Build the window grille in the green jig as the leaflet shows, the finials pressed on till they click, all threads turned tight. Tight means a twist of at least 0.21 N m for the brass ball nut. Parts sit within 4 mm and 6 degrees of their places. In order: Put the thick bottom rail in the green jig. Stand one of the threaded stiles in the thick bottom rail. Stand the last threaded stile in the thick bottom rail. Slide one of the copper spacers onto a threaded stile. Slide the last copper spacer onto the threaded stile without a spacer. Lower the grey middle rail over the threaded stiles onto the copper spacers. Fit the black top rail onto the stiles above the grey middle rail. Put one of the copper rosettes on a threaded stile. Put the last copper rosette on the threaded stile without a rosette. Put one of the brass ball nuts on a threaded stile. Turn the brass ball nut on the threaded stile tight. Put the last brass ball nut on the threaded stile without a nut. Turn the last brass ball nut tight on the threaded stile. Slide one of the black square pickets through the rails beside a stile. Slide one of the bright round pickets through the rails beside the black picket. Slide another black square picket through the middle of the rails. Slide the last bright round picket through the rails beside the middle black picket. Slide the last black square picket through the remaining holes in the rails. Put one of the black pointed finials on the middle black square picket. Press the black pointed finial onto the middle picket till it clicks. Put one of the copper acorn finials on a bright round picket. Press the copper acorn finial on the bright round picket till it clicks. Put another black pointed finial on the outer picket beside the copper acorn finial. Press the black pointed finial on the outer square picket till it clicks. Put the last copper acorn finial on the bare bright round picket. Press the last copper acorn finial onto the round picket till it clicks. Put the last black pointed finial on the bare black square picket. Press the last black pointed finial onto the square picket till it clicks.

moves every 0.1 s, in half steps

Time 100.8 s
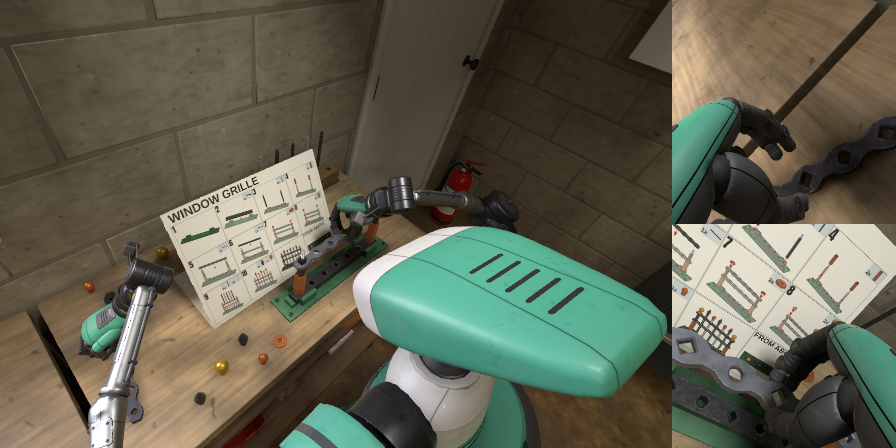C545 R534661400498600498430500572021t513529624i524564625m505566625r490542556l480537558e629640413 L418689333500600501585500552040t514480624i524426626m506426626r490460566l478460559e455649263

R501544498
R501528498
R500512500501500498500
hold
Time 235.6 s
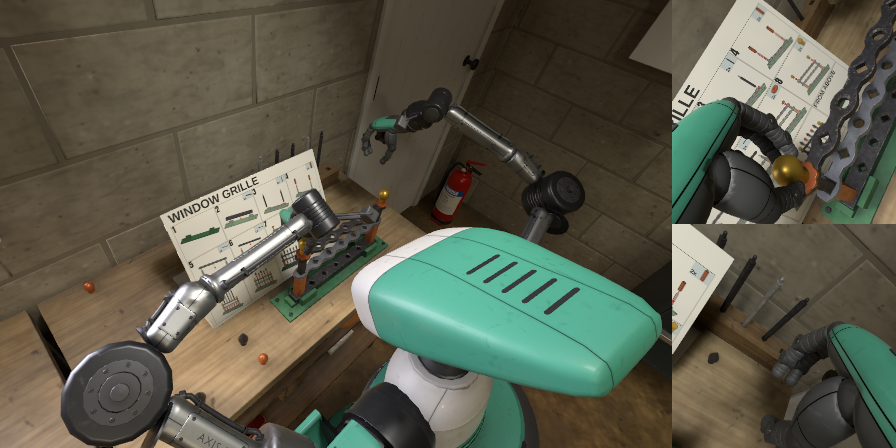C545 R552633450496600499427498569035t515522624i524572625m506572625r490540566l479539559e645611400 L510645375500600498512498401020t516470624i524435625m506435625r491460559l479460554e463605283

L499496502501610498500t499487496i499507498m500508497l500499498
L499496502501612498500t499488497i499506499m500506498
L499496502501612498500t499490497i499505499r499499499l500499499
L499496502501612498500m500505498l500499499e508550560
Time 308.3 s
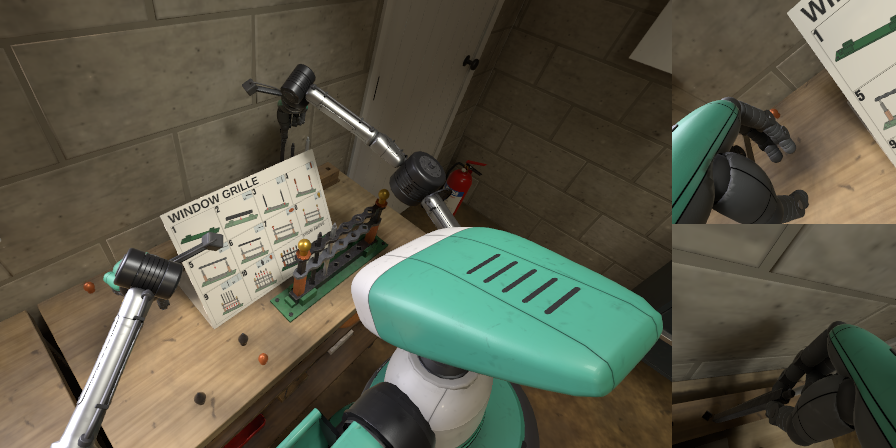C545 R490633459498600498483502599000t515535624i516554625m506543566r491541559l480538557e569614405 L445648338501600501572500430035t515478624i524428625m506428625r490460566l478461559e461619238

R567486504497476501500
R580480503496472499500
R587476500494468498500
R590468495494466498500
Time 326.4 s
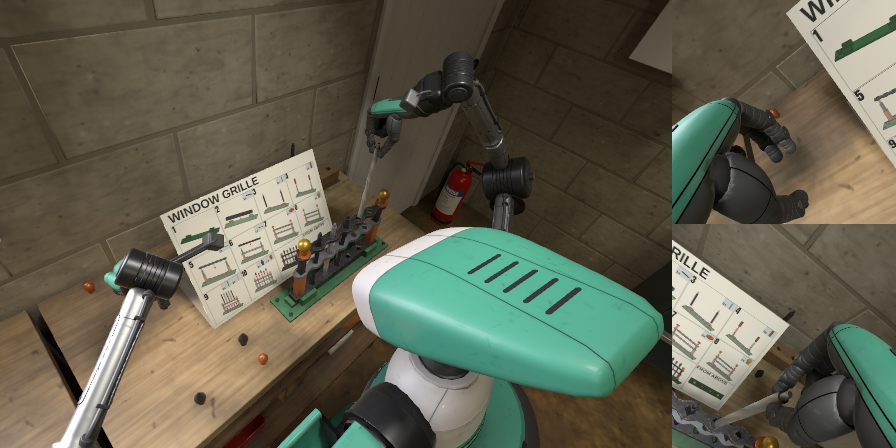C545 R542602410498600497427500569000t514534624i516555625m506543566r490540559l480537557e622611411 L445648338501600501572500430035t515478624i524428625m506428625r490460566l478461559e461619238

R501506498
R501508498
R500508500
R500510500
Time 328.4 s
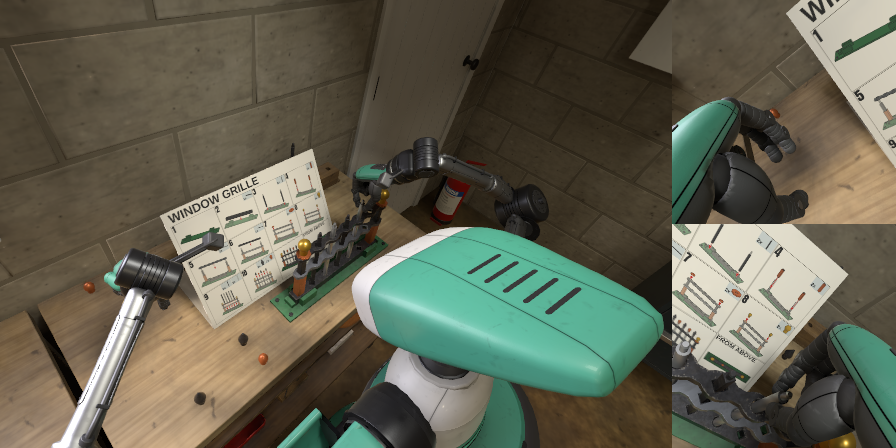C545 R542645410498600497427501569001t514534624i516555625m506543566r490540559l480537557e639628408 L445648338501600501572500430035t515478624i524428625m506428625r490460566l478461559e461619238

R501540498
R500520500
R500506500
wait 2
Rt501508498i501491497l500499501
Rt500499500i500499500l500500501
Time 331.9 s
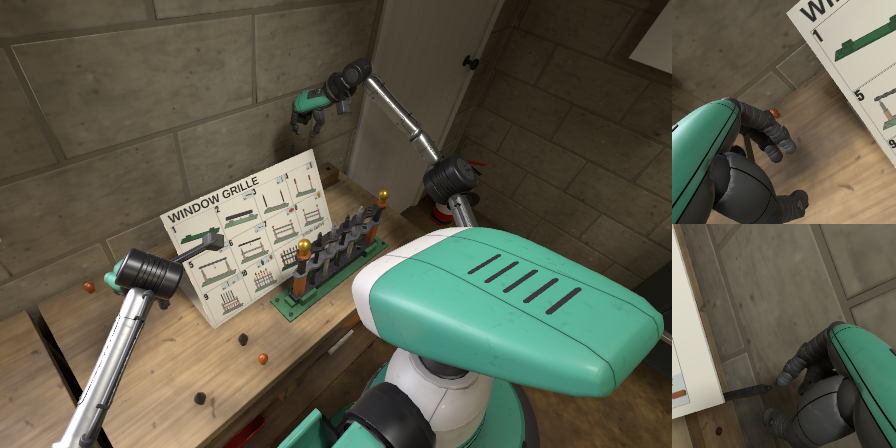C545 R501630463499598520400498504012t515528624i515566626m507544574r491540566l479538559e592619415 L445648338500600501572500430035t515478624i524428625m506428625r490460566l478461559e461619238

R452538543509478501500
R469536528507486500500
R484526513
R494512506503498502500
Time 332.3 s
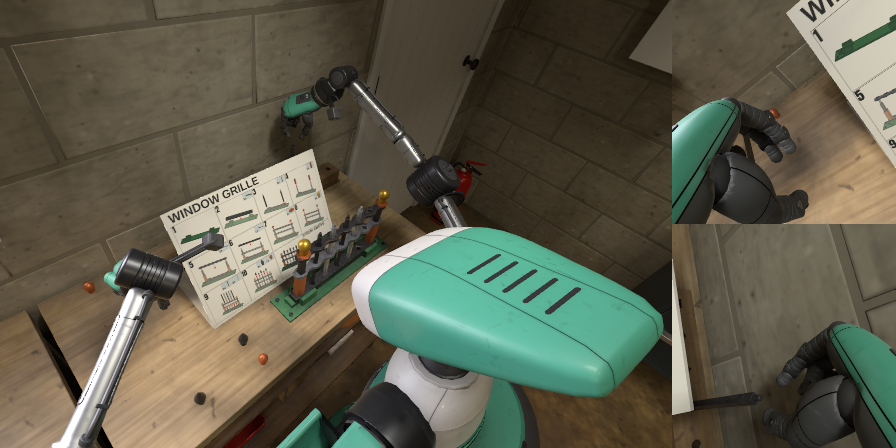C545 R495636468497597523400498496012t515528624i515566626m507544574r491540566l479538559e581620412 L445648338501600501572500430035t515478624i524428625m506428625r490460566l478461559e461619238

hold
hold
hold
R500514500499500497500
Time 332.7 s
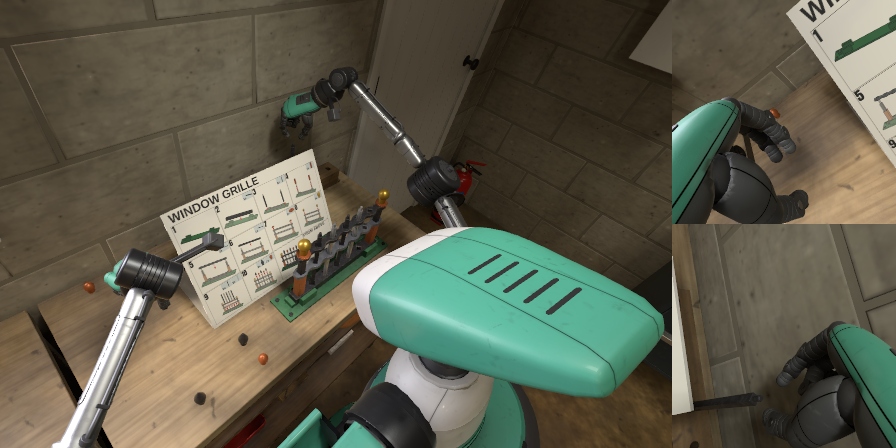C545 R495637468496597524400497495012t515528624i515566626m507544574r491540566l479538559e582621413 L445648338501600501572500430035t515478624i524428625m506428625r490460566l478461559e461619238

R499532502499498494500
R499542502e508512503
R500542500
R503538499
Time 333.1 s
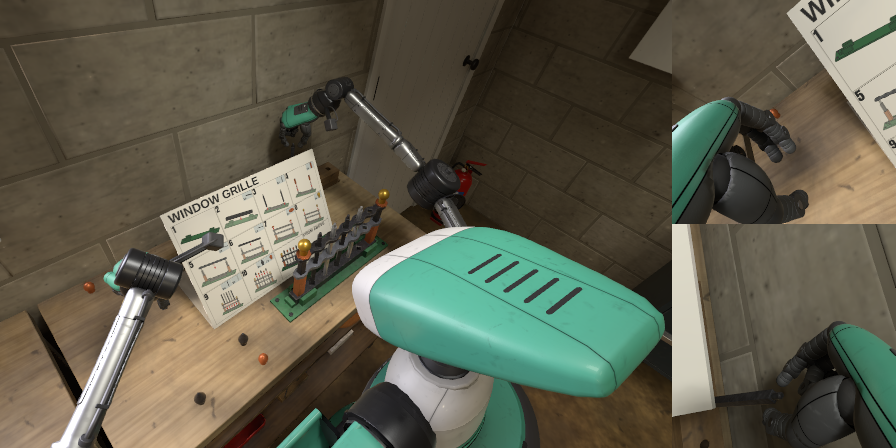C545 R495645468498597524400500495012t515528624i515566626m507544574r491540566l479538559e583623413 L445648338501600501572500430035t515478624i524428625m506428625r490460566l478461559e461619238

R500532500
R500516500
hold
hold
hold
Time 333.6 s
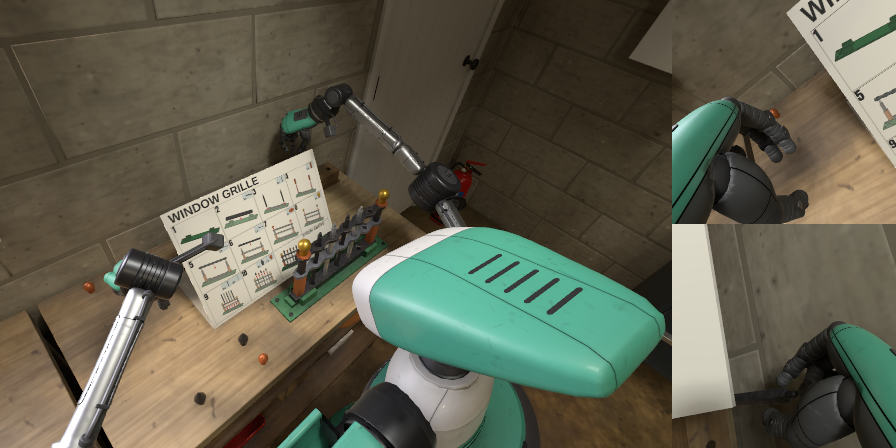C545 R495648468498597523400500495012t515528624i515566626m507544574r491540566l479538559e584626414 L445648338501600501572500430035t515478624i524428625m506428625r490460566l478461559e461619238

Rt500505500i500494500
hold
Ri501493500
Rt500504500i501493500
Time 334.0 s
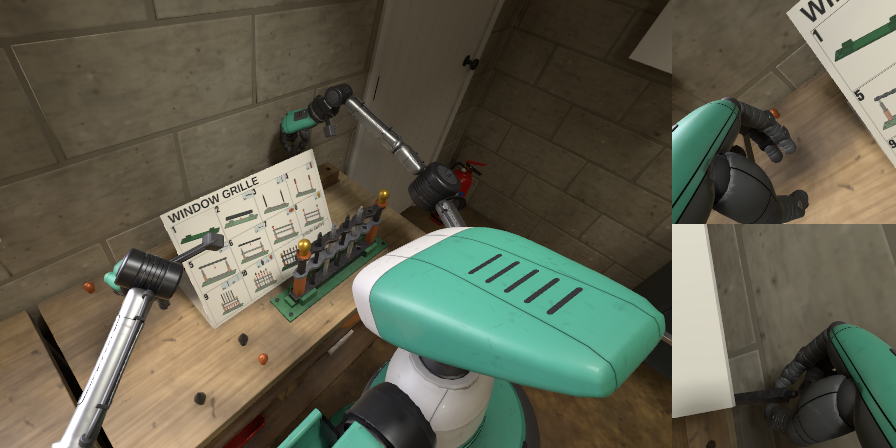C545 R495648468498597523400500495004t515532624i516560626m507544574r491540566l479538559e584626414 L445648338501600501572500430035t515478624i524428625m506428625r490460566l478461559e461619238

Rt500504500i501494500
Rt500504500i501493499
Rt500502499i500495498
Rt501508497i502490496m500500498r500500499l500501499
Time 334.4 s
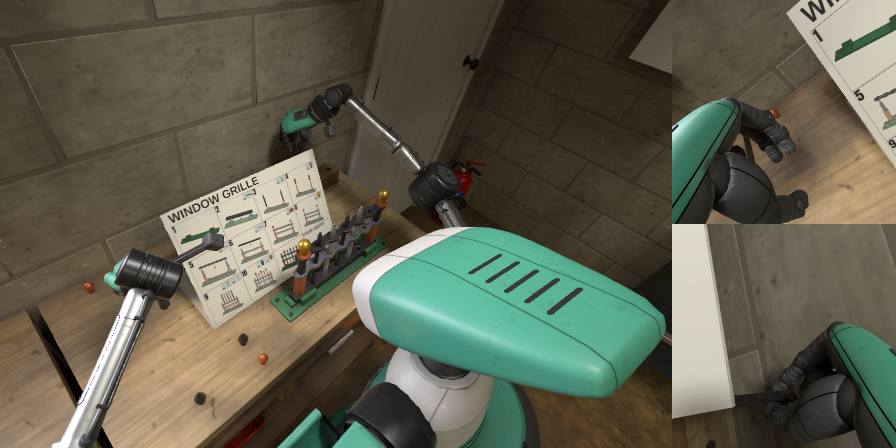C545 R495648468498597523400500495001t515533625i516555626m507544574r491540565l479538559e584626414 L445648338501600501572500430035t515478624i524428625m506428625r490460566l478461559e461619238

Rt502515495i503485494m500500497r500500497l501501497
Rt502518494i503484494m500500497
Ri502484493m500500497r500500497l501501497
Rm500500497r499500497l500500498
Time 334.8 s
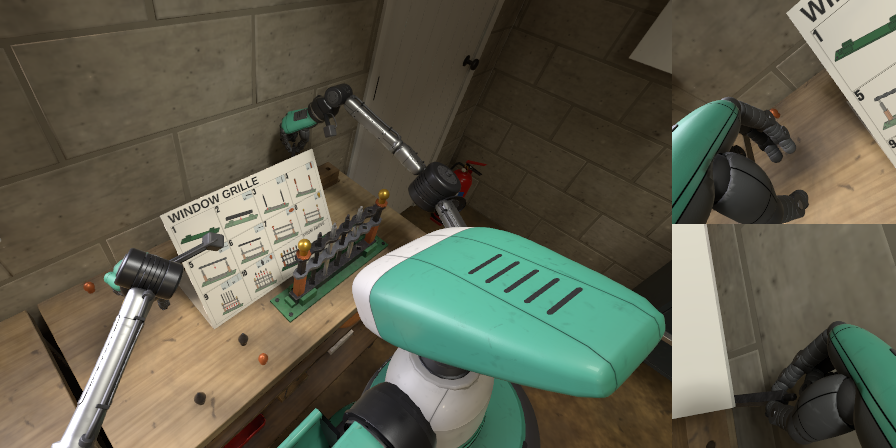C545 R495648468498597523400500495000t515535624i516554625m507544570r491540562l479540556e584626414 L445648338501600501572500430035t515478624i524428625m506428625r490460566l478461559e461619238

Rm500500497l500500498
Rm500500497r500500497l500500498
hold
Rm500500498l501499502
Rl501499502
hold
Rl501499501
hold
Rl501499501
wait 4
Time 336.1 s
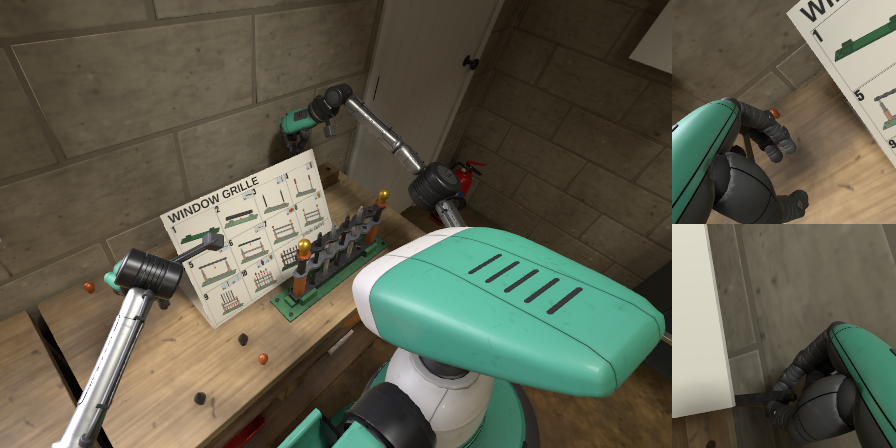C545 R495649468498597523400500495000t515535624i516554625m507544566r491540559l480538556e584626414 L445648338501600501572500430035t515478624i524428625m506428625r490460566l478461559e461619238

R500478500
R500456500
R501442498
R502442497
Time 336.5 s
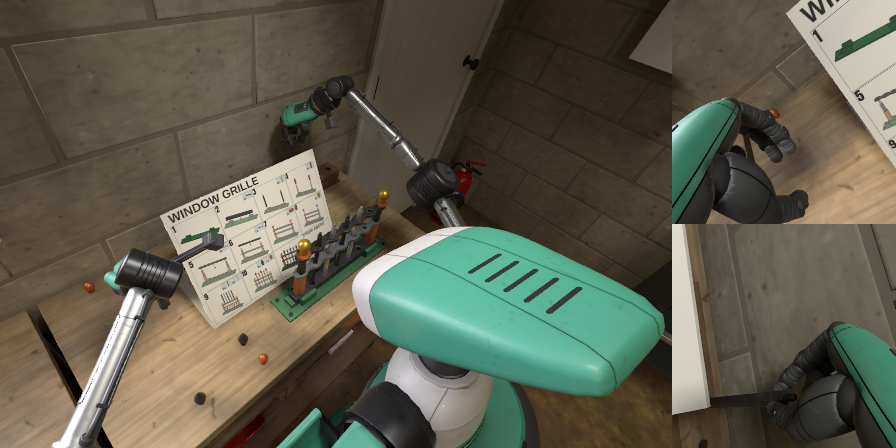C545 R495642468498597523400499495000t515535624i516554625m507544566r491540559l480538556e581622413 L445648338501600501572500430035t515478624i524428625m506428625r490460566l478461559e461619238

R501446498
R499456497
R501474498
hold
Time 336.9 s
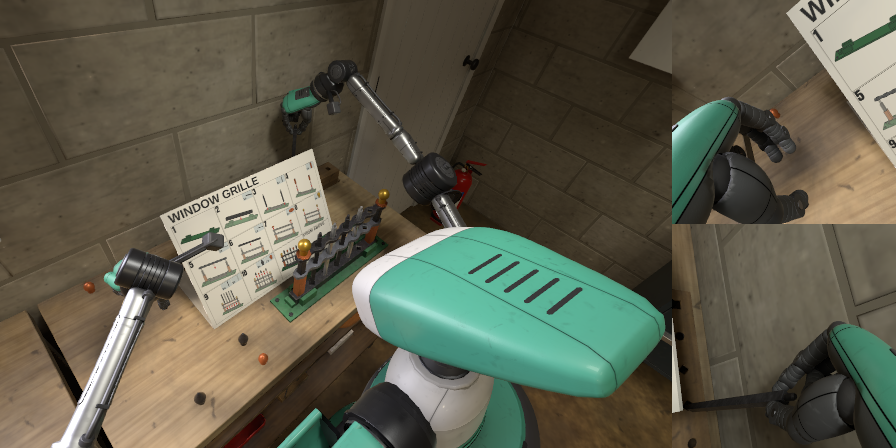C545 R495633468498597523400500494000t515535624i516554625m507544566r491540559l480538556e578617410 L445648338501600501572500430035t515478624i524428625m506428625r490460566l478461559e461619238

hold
hold
R507496497
R513492494
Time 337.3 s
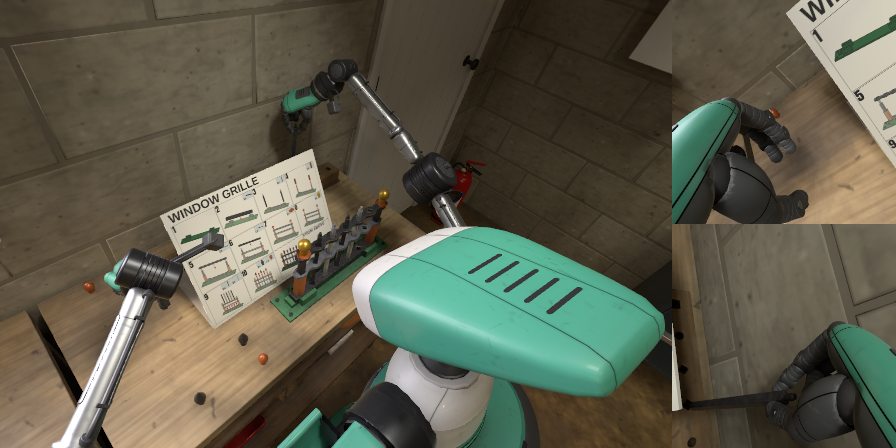C545 R495633468498597524400500495000t515535624i516554625m507544566r491540559l480538556e578617410 L445648338501600501572500430035t515478624i524428625m506428625r490460566l478461559e461619238

R527486489
R537482484
R553476475
R565468467498502499500e578502516
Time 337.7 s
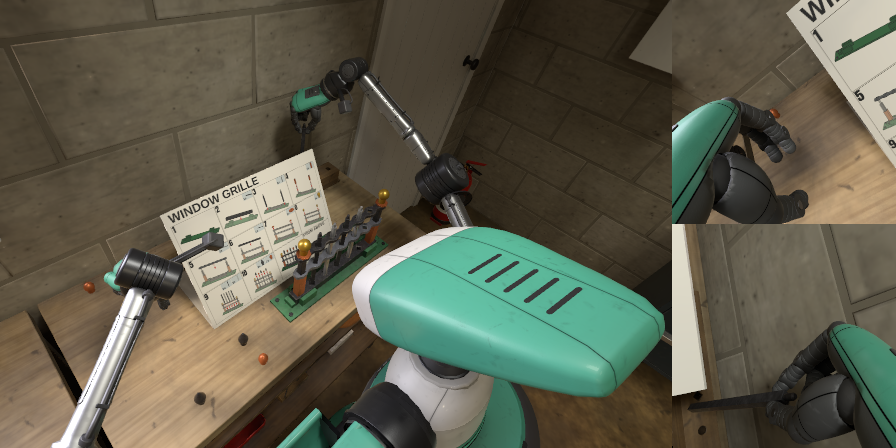C545 R503629465498597524400500494000t515535624i516554625m507544566r491540559l480538556e588619414 L445648338501600501572500430035t515478624i524428625m506428625r490460566l478461559e461619238

R577462457e589498511
R581456451
R584450443
R583446437500502500500
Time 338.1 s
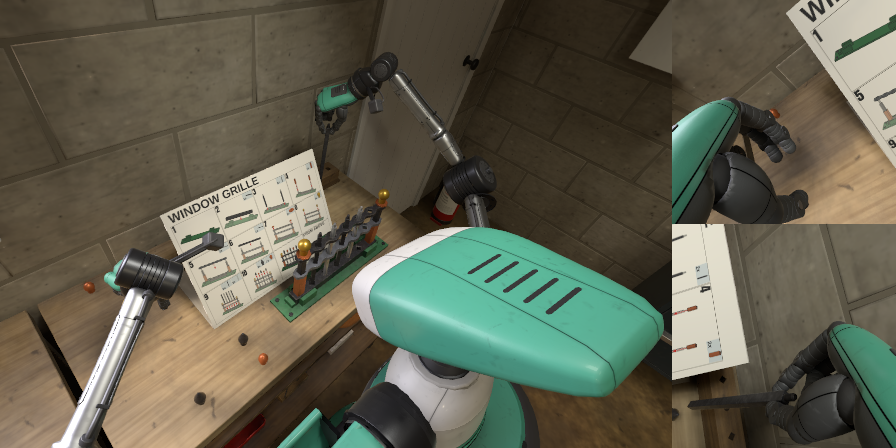C545 R519621455499597524400500495000t515535624i516554625m507544566r491540559l480538556e606619416 L445648338501600501572500430035t515478624i524428625m506428625r490460566l478461559e461619238

R577444431
R571442427498502499500
R562440421498502499500e541482489
R554442419499504497500e535480487
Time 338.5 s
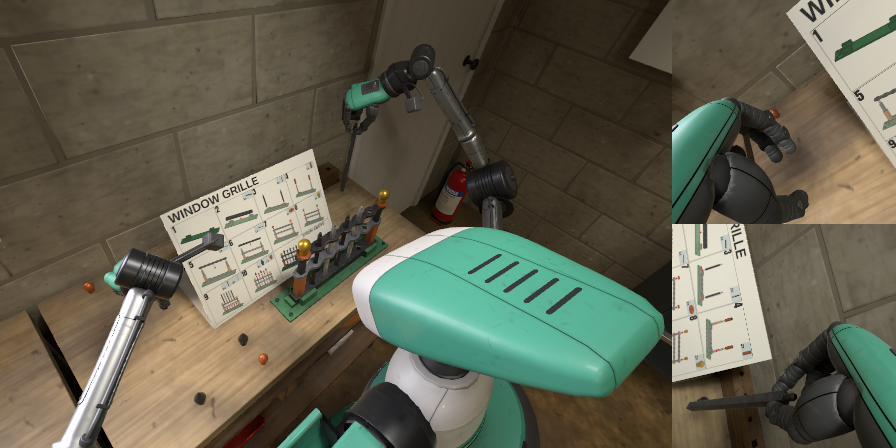C545 R534610440499597524400500497000t515535624i516554625m507544566r491540559l480538556e618618414 L445648338501600501572500430035t515478624i524428625m506428625r490460566l478461559e461619238

R550448418499504497500e527482489
R545456422499504497500e524486489
R541468431498504499500
R538480443498506499500
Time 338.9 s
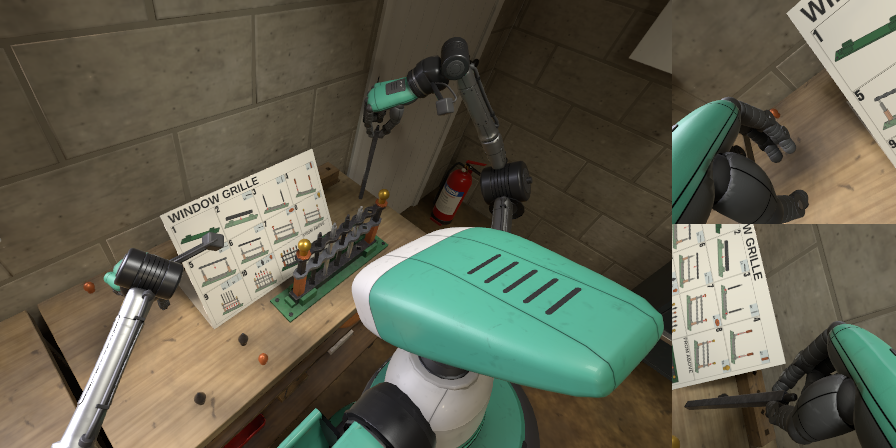C545 R543602426501597525400501500000t515535624i516554625m507544566r491540559l480538556e624615412 L445648338501600501572500430035t515478624i524428625m506428625r490460566l478461559e461619238

R532492459
R525498473500502500500
R517502485500502500500
R511502491
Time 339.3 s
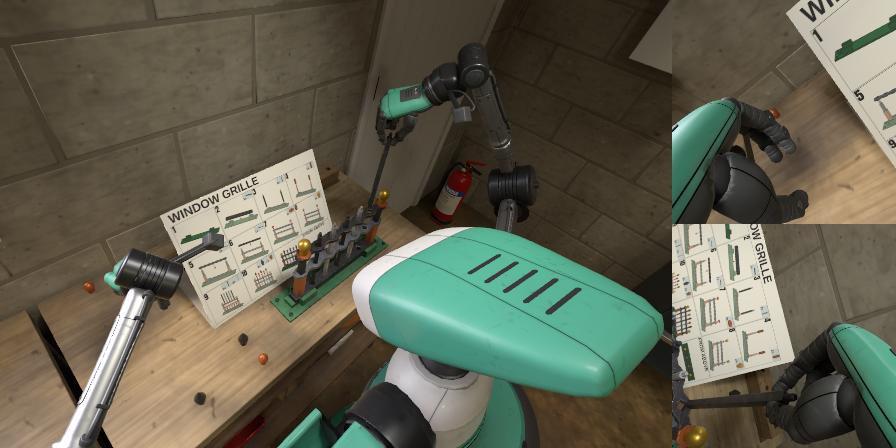C545 R549601418502597525400501503000t515535624i516554625m507544566r491540559l480538556e628616411 L445648338501600501572500430035t515478624i524428625m506428625r490460566l478461559e461619238

R505502496
hold
hold
hold
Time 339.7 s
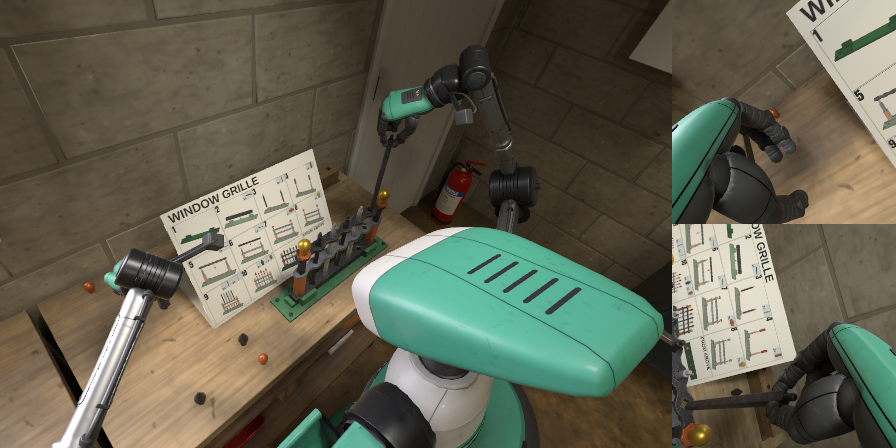C545 R550601418502597525400501503000t515535624i516554625m507544566r491540559l480538556e628616411 L445648338501600501572500430035t515478624i524428625m506428625r490460566l478461559e461619238

R501498498
R502500497500498500500
R502502497500496500500
hold
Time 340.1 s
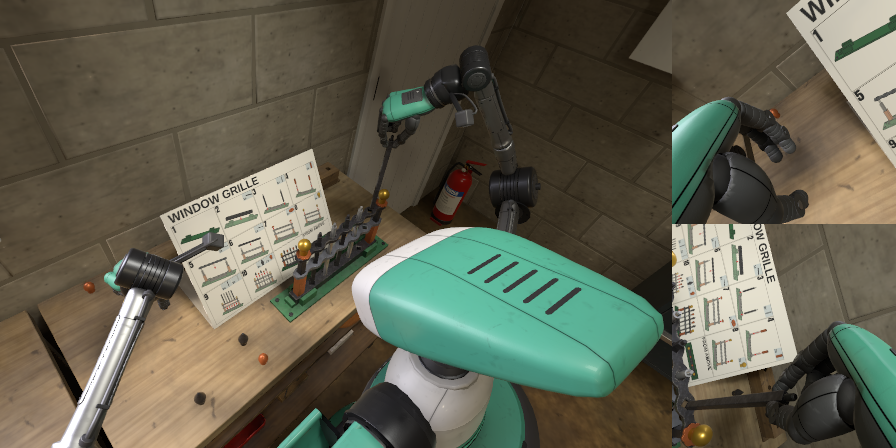C545 R550602418502597525400501502000t515535624i516554625m507544566r491540559l480538556e629616411 L445648338501600501572500430035t515478624i524428625m506428625r490460566l478461559e461619238

R501502498500496500500
R501502496
R501504496
R501506498500498500500
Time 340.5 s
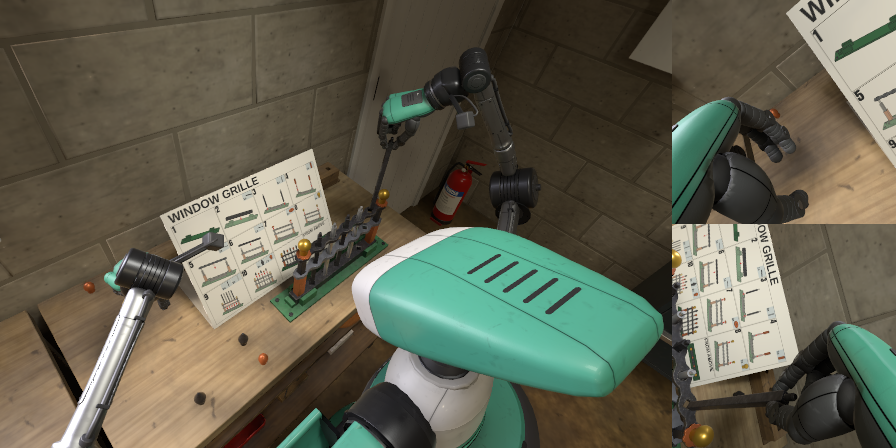C545 R550603417501597525400501500000t515535624i516554625m507544566r491540559l480538556e629617411 L445648338501600501572500430035t515478624i524428625m506428625r490460566l478461559e461619238

R501508498
R500510500
R500510500
R500510500
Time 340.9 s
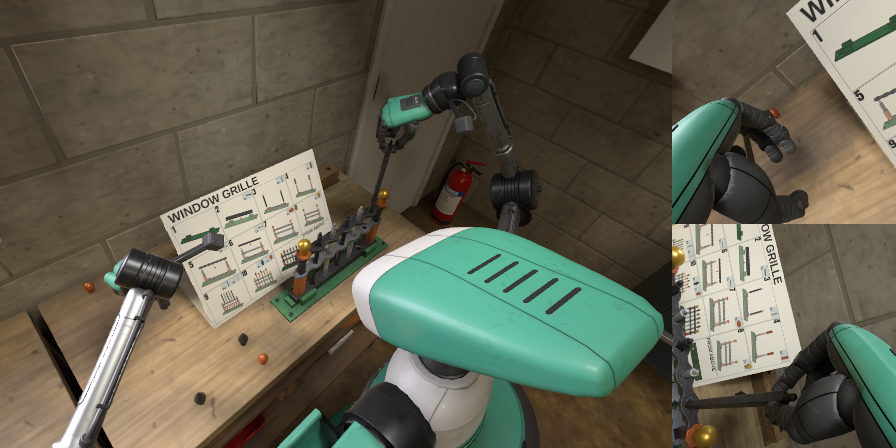C545 R550605417501597525400501499000t515535624i516554625m507544566r491540559l480538556e631618410 L445648338501600501572500430035t515478624i524428625m506428625r490460566l478461559e461619238

R501508498
hold
hold
hold
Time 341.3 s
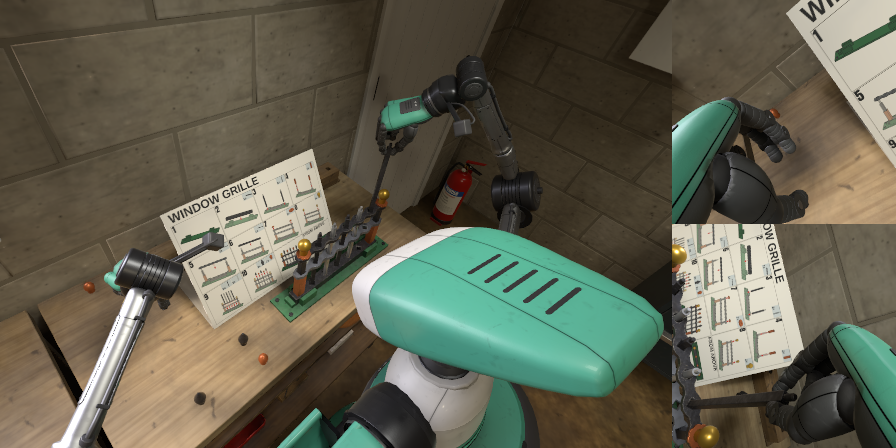C545 R550606417501597525400501499000t515535624i516554625m507544566r491540559l480538556e631619410 L445648338501600501572500430035t515478624i524428625m506428625r490460566l478461559e461619238

R500518500
R501540503
R501558503
R502568501
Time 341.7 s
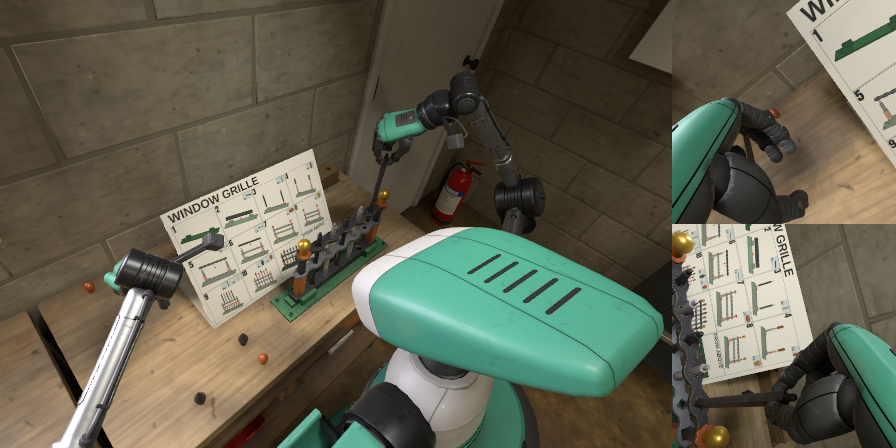C545 R550615418501597525400501499000t515535624i516554625m507544566r491540559l480538556e635622409 L445648338501600501572500430035t515478624i524428625m506428625r490460566l478461559e461619238

R500576500
R500578500
R501580498
R501582498
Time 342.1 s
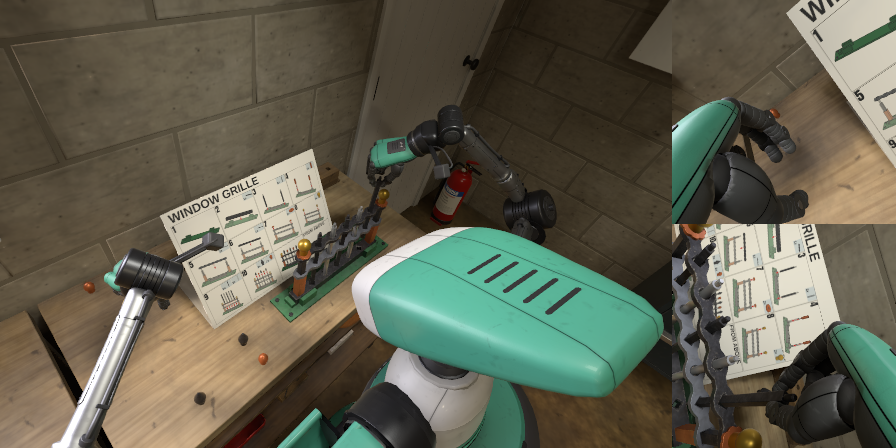C545 R550633418501597525400501499000t515535624i516554625m507544566r491540559l480538556e644629406 L445648338501600501572500430035t515478624i524428625m506428625r490460566l478461559e461619238

R501578498
R500574500
R500558500
R501542498
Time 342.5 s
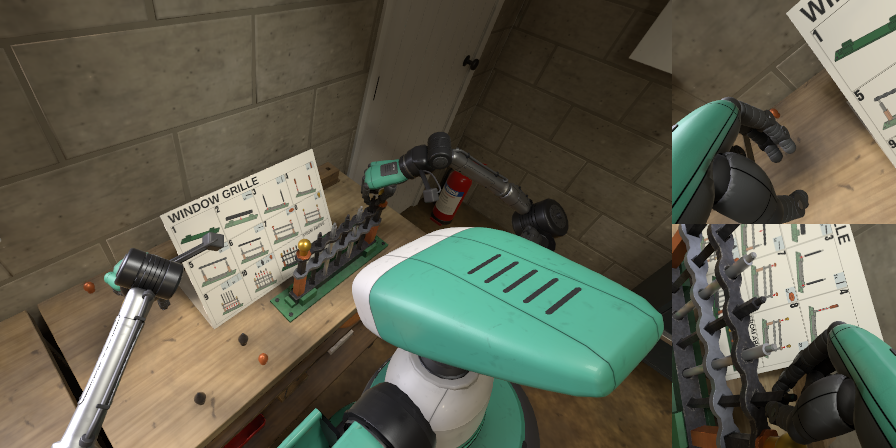C545 R550647418501597524400501499000t515535624i516554625m507544566r491540559l480538556e650632401 L445648338501600501572500430035t515478624i524428625m506428625r490460566l478461559e461619238

R501520498
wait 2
Rt501513496i502488495l500499501
Rt501504499i501496499l500500501
R500496500t500499500i500501500l500501500
R500492500t500499500i500501500l500501500
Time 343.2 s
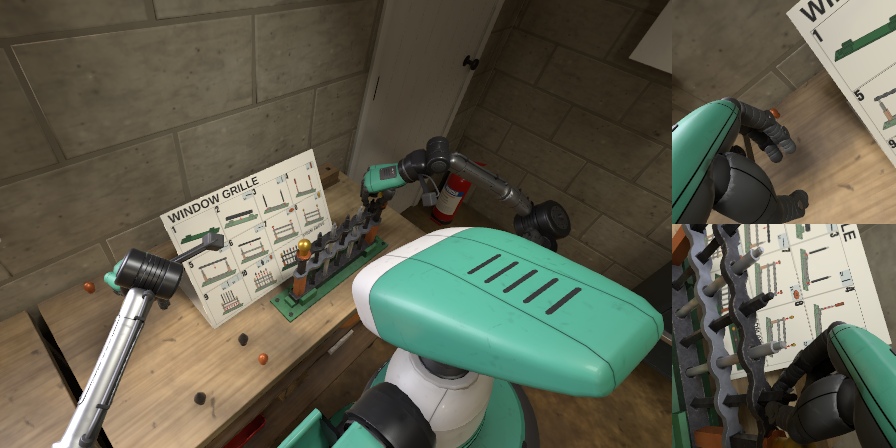C545 R550648418501597524400501499001t515534624i516556626m507544566r491540559l479538556e651632400 L445648338501600501572500430035t515478624i524428625m506428625r490460566l478461559e461619238

R500476500t500498500i500501500
R501460498t500498500i500502500
R501454498t500494500i499507500m500500501r500500501
R500460500i499509500m500501503r500500503l500500502
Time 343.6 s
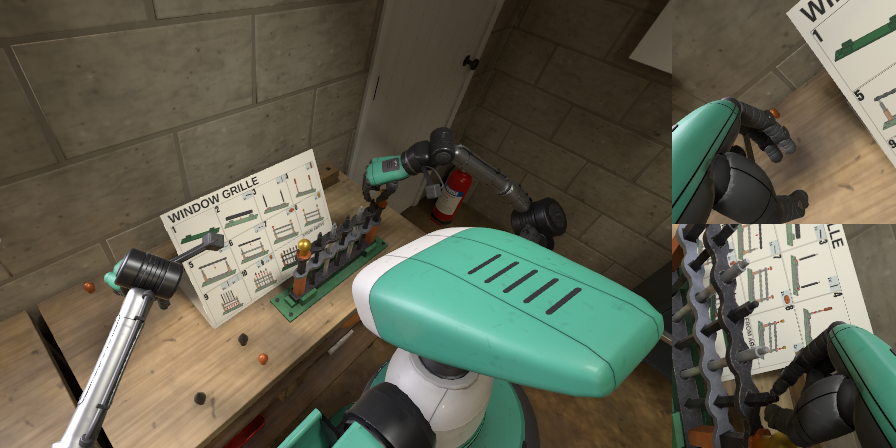C545 R550642417501597524400501499006t515531624i516558626m507544566r491540559l479538556e649631402 L445648338501600501572500430035t515478624i524428625m506428625r490460566l478461559e461619238

R500474500t500497500m500501504r500500504
Rm499501504r500500504
Rr499501503l500501501
Rm500500502r500500502
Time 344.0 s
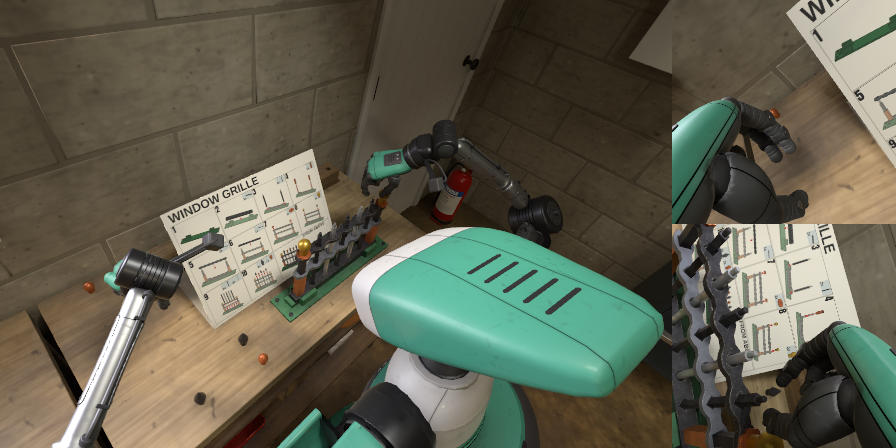C545 R550639417501597524400501499013t515527624i515566626m506545571r490540564l479538558e648631403 L445648338501600501572500430035t515478624i524428625m506428625r490460566l478461559e461619238

Rm500500502r500500502l500501501
hold
Rm500500501
Rm500499501
hold
Rm500499501
hold
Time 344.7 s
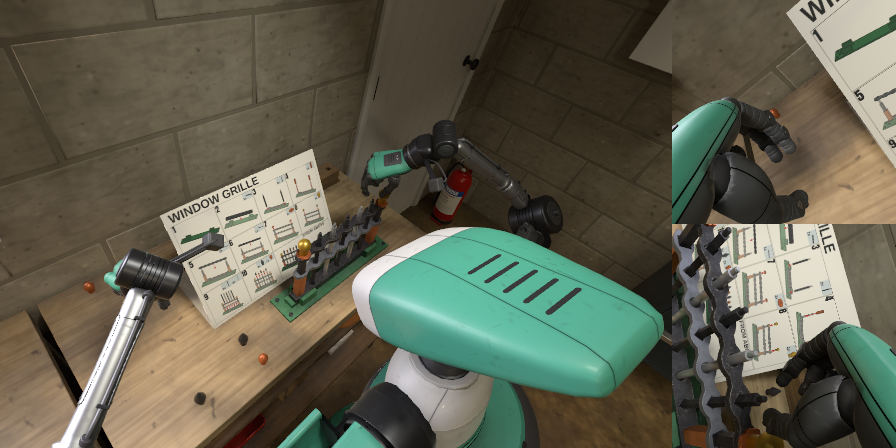C545 R550639417501597524400501499012t515527624i515566626m506544574r490540565l478539559e648631403 L445648338501600501572500430035t515478624i524428625m506428625r490460566l478461559e461619238

Rt500496501i500506501m500500505
Rt500484502i500519502m499504522
Rt500471501i502530501m498526544
Rt500467498i506531498m497553544
